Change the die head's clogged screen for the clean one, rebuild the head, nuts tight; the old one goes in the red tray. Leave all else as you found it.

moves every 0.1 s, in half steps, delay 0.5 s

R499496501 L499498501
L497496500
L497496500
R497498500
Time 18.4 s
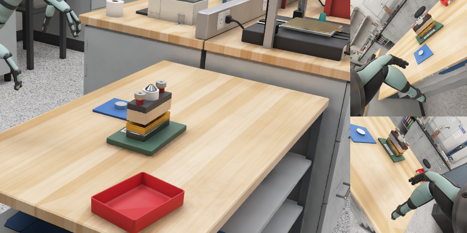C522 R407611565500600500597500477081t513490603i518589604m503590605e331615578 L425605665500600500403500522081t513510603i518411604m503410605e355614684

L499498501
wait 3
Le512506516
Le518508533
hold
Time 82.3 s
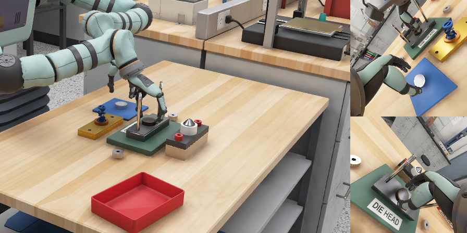C522 R496639592500600500589500454036t513515604i518563606m504563605e412606564 L475638637500600500411500546055t513494604i518427606m503427606e480600718

Rt501514498i500494498m500499499
Rm500497500
Rt501513497i499491498m500495499
Rt501512498
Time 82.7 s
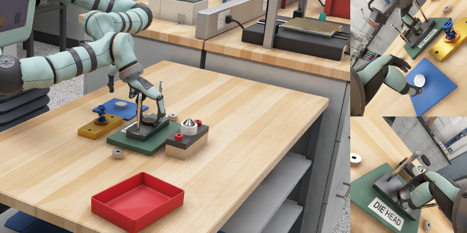C522 R496639592500600500589500454032t513514604i518559606m504559605e412606564 L475638637500600500411500546055t513494604i518427606m503427606e480600718

hold
hold
R497488500
R497482500
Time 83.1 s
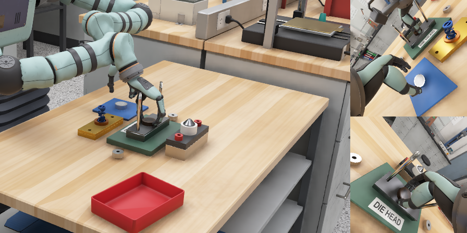C522 R496640592500600500589500454030t513517604i518560605m504560605e412606564 L475638637500600500411500546055t513494604i518427606m503427606e480600718

R499478501
R499478501
R497476500
R497468500
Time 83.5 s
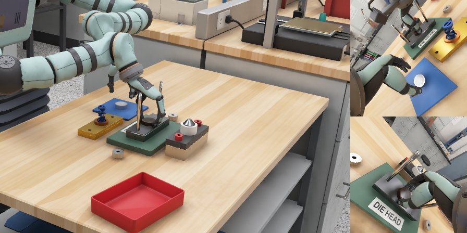C522 R496639592500600500589500454030t513517604i518560605m503559605e412606564 L475638637500600500411500546055t513494604i518427606m503427606e480600718

R499448501
R497426500
R497406500
R497396494
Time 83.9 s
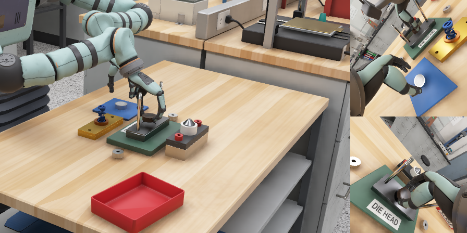C522 R496635592500600500589500454030t513517605i518559605m503559605e412604563 L475638637500600500411500546055t513494604i518427606m503427606e480600718

R496406469498500496500
R495426444495500490500
R492460417492500488500
R491490400492500485500
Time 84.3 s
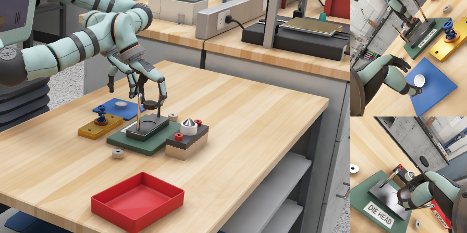C522 R496620593500600500589500454030t513517605i518559605m503559605e415597563 L475638637500600500411500546055t513494604i518427606m503427606e480600718

R491506394491500483500
R493508393491500483500
R493510396492500485500
R493512398494500486500
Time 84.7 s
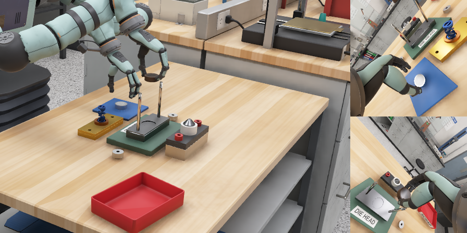C522 R496605584505600497589494454030t513517605i518559605m503559605e413590556 L475638637500600500411500546055t513494604i518427606m503427606e480600718

R493516398
R494520397
R496522398
R496524398
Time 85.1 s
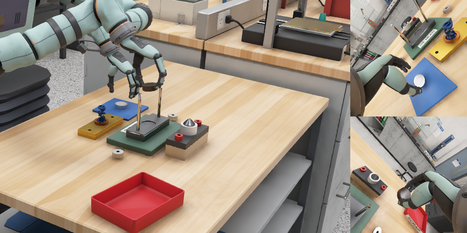C522 R495606560517598491587481455030t513517605i518559605m503559605e401594546 L475638637500600500411500546055t513494604i518427606m503427606e480600718

R494524400
R493524401
R493534407
R496548418
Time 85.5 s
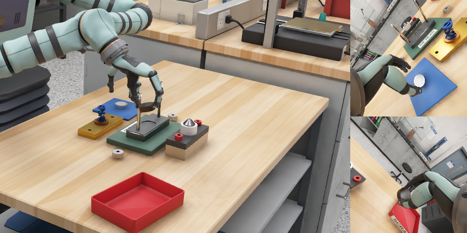C522 R494611536521597490587476456030t513517605i518559605m503559605e393595541 L475638637500600500411500546055t513494604i518427606m503427606e480600718

R498558443
R499562469
R500552489
R497536500
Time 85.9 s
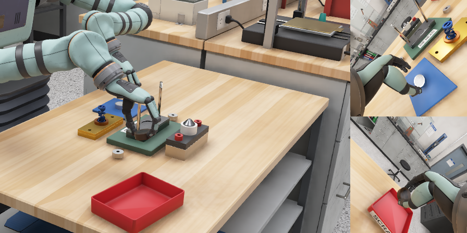C522 R494617513521597490587476456030t513517605i518559605m503559605e392594541 L475638637500600500411500546055t513494604i518427606m503427606e480600718

R496518504
hold
hold
R499496504
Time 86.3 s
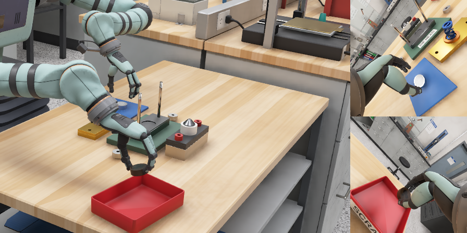C522 R494631501521597490587476456030t513517605i518559605m503559605e395597543 L475638636500600500411500546055t513494604i518427606m503427606e480600718

hold
hold
hold
hold
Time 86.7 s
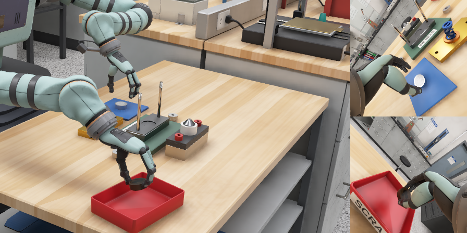C522 R493635501521597489586476456030t513517605i518559605m503559605e395599544 L475638637500600500411500546055t513494604i518427606m503427606e480600718

hold
R497494503
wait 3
R497514503
R496532504
R497540506
R497540503
R497530503
R497518503
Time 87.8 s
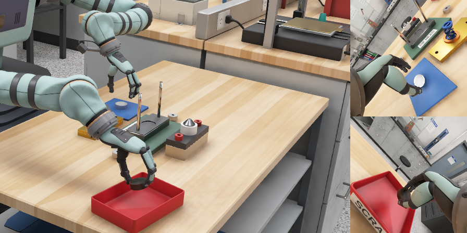C522 R494635501522597489586476456030t513517605i518559605m503559605e395599544 L475638637500600500411500546055t513494604i518427606m503427606e480600718

R497506503
hold
hold
R497494503t500510498i500494499m500498500 L499512501t500497500i500502500m500503500
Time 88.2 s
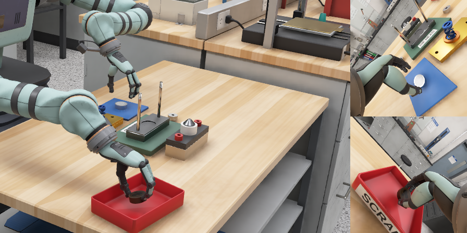C522 R493645501521597489586476456030t513517605i518559605m503559605e397602546 L475638637500600500411500546055t513494604i518427606m503427606e480600718

R497492503t500503500i500498500m500499500 L499524501t500495500i500504500m500505500
Rt500499500i500501500m500501500 L500526503m500505500
Rt500498500i500501500 L499526504t500495500i500504500m500505500
R496494504t500498500i500502500m500502500 L497522503t500495500i500504500m500505500
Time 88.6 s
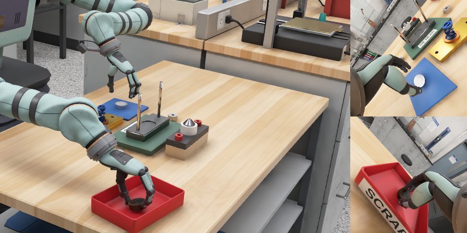C522 R494647502521597489586476456030t513517605i518559605m503559605e397603547 L475638637500600500411500546055t513494604i518427606m503427606e480600718

R496490504t500498500i500502500m500503500 L499516501i500505500m500506500
R496470502t500495500i500506500m500506500 L499506501t500496500i500505500m500506500
R496444502t500491500i500511500m500511500e497476486 Lt500496500i500505500m500506500
R497424503 Lt500496500i500506500m500506500
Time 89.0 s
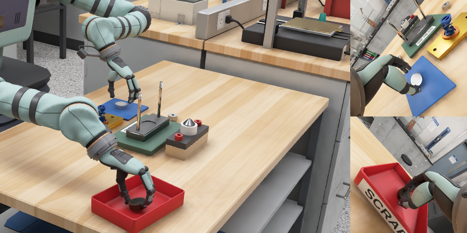C522 R494646501521597489586476456033t513515605i518561606m503560605e397602547 L475644637500600500411500546046t513490604i518431606m503432606e478604719

R497414503t500495500 Lt500496500i500506500m500506500
R499420504 Lt499501500i500506500m500501500
R497438503 Lt500496499i500502499m500502499
R497462503 Lt500491498i499504498m500503498
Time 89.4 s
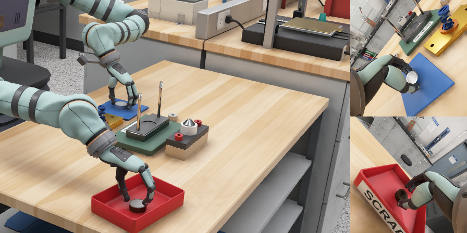C522 R494642501522597489586476456040t513512605i518565606m503565605e395600545 L475647637500600500411500546036t513485604i518436606m503438606e477606719

Lt501486497i499505498m500504498
Lt501490499i499505499m500503499
hold
Lt500491499i500506499
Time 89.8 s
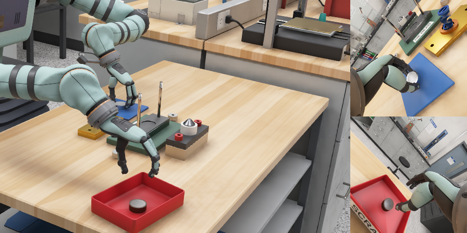C522 R493626502522597489586476456054t512506605i518573606m503572605e395594542 L475647637500600500411500546032t513486605i518441606m503442606e477606719

hold
hold
Lt500490498m501504499
L500496503
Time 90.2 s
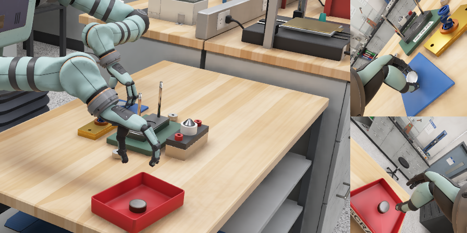C522 R493623502521597489586476456054t512506605i518573606m503572605e395593542 L475647637500600500411500546030t513484604i517440605m503442605e477606719

Li500507499
hold
Lt501489498
R488490508500500503500 L499494501
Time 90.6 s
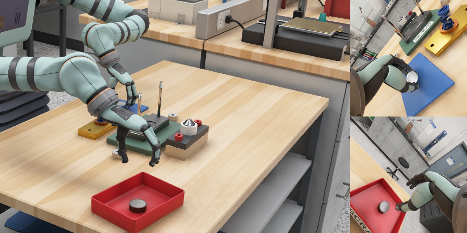C522 R493623502522597489586476456055t512506605i518573606m503572605e395593542 L475647637500600500411500546030t513484605i518440605m503442605e477606719

R472478515505500510500 L499486501
R453466525509500517500 L496480502t501488498i499507498
R438456535512500522500 L496478502m500505498
R434458548515500522500 L499476501
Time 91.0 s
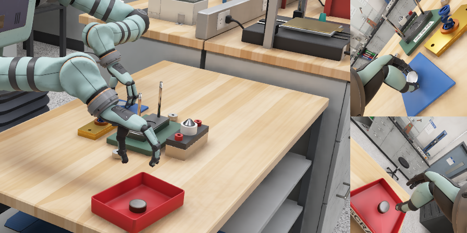C522 R493623502521597489586476456055t512506605i518573606m503572605e395593542 L475647637500600500411500546030t513484604i518441605m504441606e477606719

R438468562515500516500 L499476501
R442484575516498509500 L499462501
R451500583516498501500e451504482 L499440501
R457510588517500496500 L500420497
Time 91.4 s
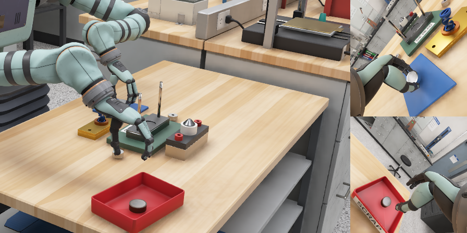C522 R486619506513599494588486455055t512506605i518573606m503572605e388591537 L475644637500600500411500546030t513484604i518441605m504441606e478604719

R460514591517500494500 L505404488
R461514589517500494500 L512404473
R463514591517500494500 L521412454
R463514591517500494500 L528426436
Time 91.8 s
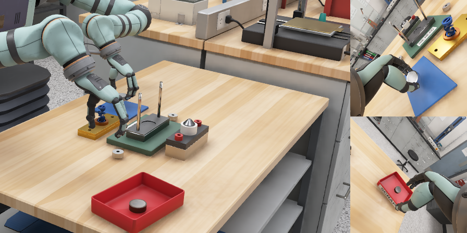C522 R473614520504600504589499455055t512506605i518573606m503572605e377590533 L475637637500600500411500546030t513484604i518441605m503442605e480599718

R463514591517498494500 L536442422
R464514589515498492500 L540458415e492496422
R464514586515500492500 L541470410e487508417
R467512581514500494500 L541482410
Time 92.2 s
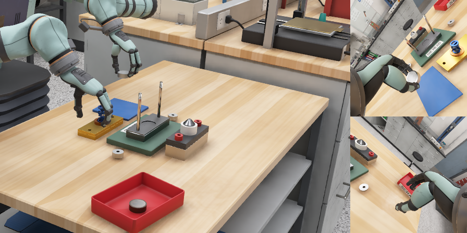C522 R464617540508598515589500454055t512506605i518573606m503572605e367593531 L477618632500600500411500546030t513484604i518441605m503442605e484584710

R472512572513498495500 L543492409
R477508558511498497500 L538518421
R482504543508500497500 L527556444
R489500530 L517582470
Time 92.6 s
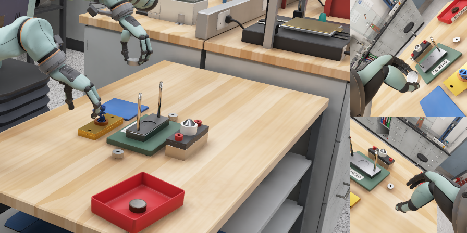C522 R456621559514596525589499454055t512506605i518573606m503572605e361597531 L486606614499600501411499546030t513484604i518441605m503442605e483580693

L507594490
L501592501
L499580504
R497498503 L497560503
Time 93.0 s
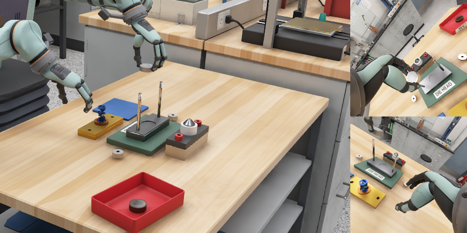C522 R451624573517593534589500454055t512506605i518573606m503572605e359600532 L494608595499600501411499546030t513484604i518441605m503442605e478583678

L499540504
L499522504
hold
hold
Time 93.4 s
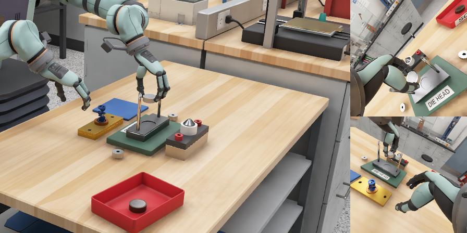C522 R450624576518592534589500454055t512506605i518573606m503572605e360601532 L496628592500600500411500546030t513484604i518441605m503442605e475594678

L499496501
hold
Lt501487497m500504499
hold
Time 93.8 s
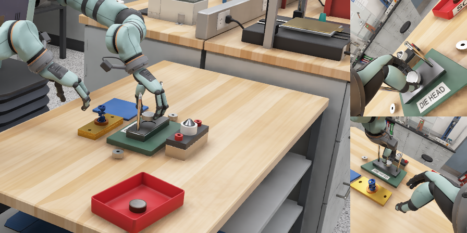C522 R450624576518592534589500454055t512506605i518573606m503572605e359601532 L496636593500600500411500546030t513484604i518441605m503442605e475598679

hold
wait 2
R501498501
hold
hold
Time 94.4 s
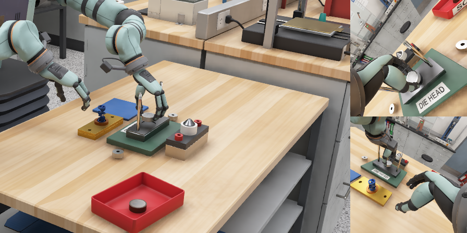C522 R450624576518592535589500454055t512506605i518573606m503572605e359601532 L496636592500600500411500546030t513483604i518440605m503442605e474598678

hold
L500500503
L502506504
L500510503
L500510503
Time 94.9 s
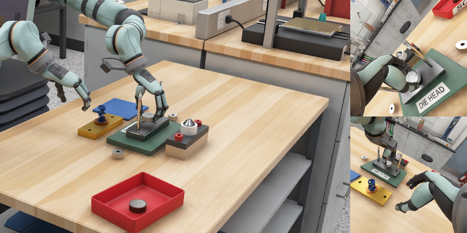C522 R450625576518592534589500454055t512506605i518573606m503572605e360601532 L496636592500600500411500546030t513483604i518440605m503442605e474598678

L499508504
L497506503
hold
hold
hold
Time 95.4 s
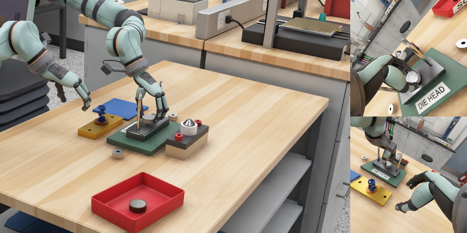C522 R450625576518592534589500454055t512506605i518573606m503572605e360601532 L496639592500600500411500546030t513483604i518440605m503442605e474599679

hold
hold
L501498501
L506498500
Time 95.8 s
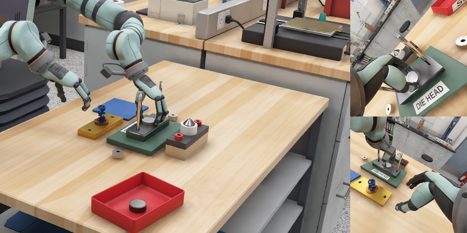C522 R450625576518592534589500454055t512506605i518573606m503572605e360601532 L496640592500600500411500546030t513483604i518440605m503442605e474599679

L504498504
hold
L500498508
L499498510
L496498507
L495498506t499487498i500508499m500503500
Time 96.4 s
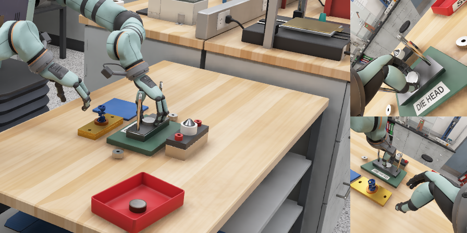C522 R450624576518592534589500454055t512506605i518573606m503572605e360601532 L497640592500600500411500546030t513484604i518441605m503443605e474599679

L493498505
L493498502
L494498497
L496498496t500490498m501506498
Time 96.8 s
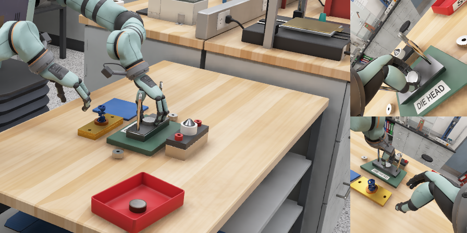C522 R450625576518592535589500454055t512506605i518573606m503572605e360601532 L496640593500600500411500546029t514483604i518440605m503442605e474600679

L497498494
L501498496
L503498497
L503498500
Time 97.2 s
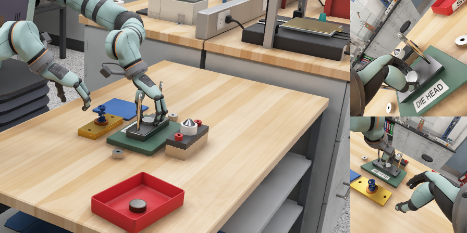C522 R450625576518592534589500454055t512506605i518573606m503572605e360601532 L496640593500600500411500546029t512482604i518439606m503441606e474600679

L504498501t503487498i499506498m500504499
L504498504
L500498506
L497498506t504486497m500502499
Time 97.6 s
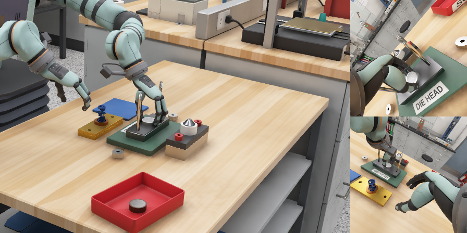C522 R450624576518592534589500454055t512506605i518573606m503572605e360601532 L496640592500600500411500546029t511484604i518441606m503442606e474599678

L497498506
hold
hold
hold
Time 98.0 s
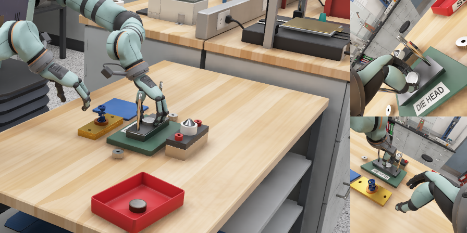C522 R450625576518592534589500454055t512506605i518573606m503572605e360601532 L496640592500600500411500546030t512484605i518442605m503443605e474599678

hold
R499494504t500494500i500507500m500507500 L499496501t500494499i500504499m500502499
R499492504t500492500i500508500m500508500 L499494501t500500501i500501500m500501500
R499494501 Lt500501500i500499500m500499500
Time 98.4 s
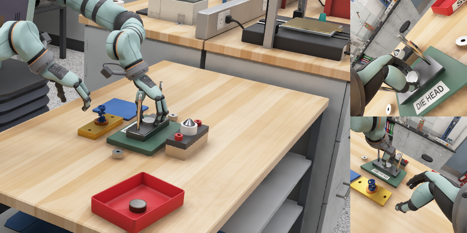C522 R450625576518592534589500454055t512506605i518573606m503572605e360601532 L496640593500600500411500546029t514483604i518440605m503442605e474600679

Lt500501500i500498500m500498500
Rt500499500 Lt500501499i500497500m500497500
R499498504 L497492503t500502500i500497500m500497500
R503502506 L496472504t500508500i500492500m500490500
R506506508 L493448507t500513500i500487500m500485500
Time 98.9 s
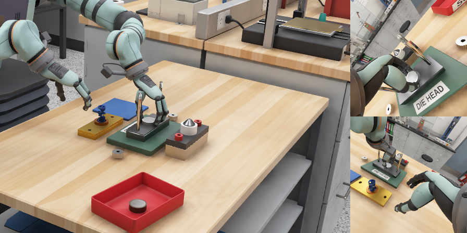C522 R450624576518592534589500454067t512500605i518579606m503579605e360600532 L496640592500600500411500546031t514485605i518440605m503442605e474600679

R508512512 L488426513t499515500i500484500m501483500e513464504
R509516514 L481416523t499510500e516458509
R511518515 L467434545e520472529
R511520515 L453460566499500501500e520490549
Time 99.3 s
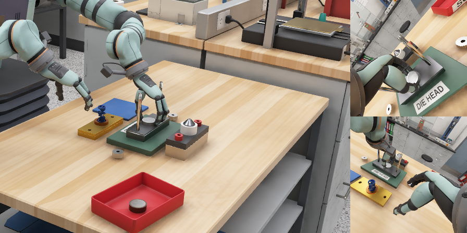C522 R450624576518592535589500454070t512498605i518580606m503580605e360601532 L496638592500600500411500546036t514486604i518436605m503438605e474599679

R512522516 L455488570488500508500e517516567
R509522517 L462510563478500515500
R508520515 L466526561472500518500
R506516514 L466534558470500518500
